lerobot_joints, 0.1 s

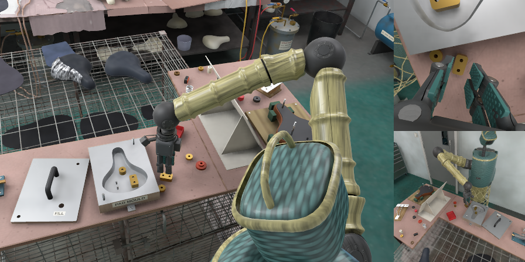R joints 129 27 52 115 -63 -61 17, 637 -37 948, 0 0 -100, 79 -61 0, 30. Torso joints 566. Base. Camera -99 324 1906, 61 -39 -69, -48 -87 7
{"j1.pos": 128.6, "j2.pos": 26.6, "j3.pos": 51.6, "j4.pos": 115.1, "j5.pos": -63.4, "j6.pos": -61.3, "j7.pos": 17.5, "grip.pos": 27, "t1.pos": 566.4, "forward.pos": 0.0, "left.pos": 0.0, "turn_left.pos": 0.0}

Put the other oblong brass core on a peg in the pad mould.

{"j1.pos": 128.2, "j2.pos": 26.7, "j3.pos": 51.0, "j4.pos": 115.5, "j5.pos": -64.3, "j6.pos": -60.5, "j7.pos": 17.3, "grip.pos": 27, "t1.pos": 566.4, "forward.pos": 0.0, "left.pos": 0.0, "turn_left.pos": 0.0}
